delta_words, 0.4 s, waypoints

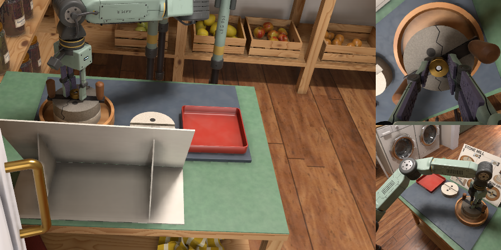R -237 765 1036, 1 100 0, -88 0 48, 31. Camera 886, 6 64 77, 100 -10 0

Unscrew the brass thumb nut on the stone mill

R near 1 ccw 51 close 11
